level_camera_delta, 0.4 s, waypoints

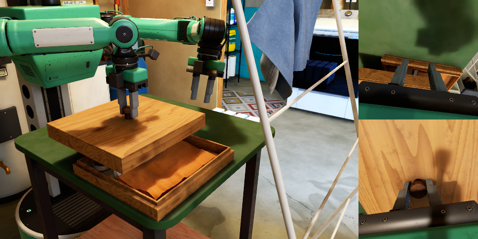R -139 298 773, 0 100 0, 78 0 -62, 31. L 65 310 920, -16 97 -20, 79 1 -61, 40. Base. Camera 435, 0 39 92, 100 1 0

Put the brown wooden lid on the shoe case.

R573509444499500499469 L500500500 B500500500
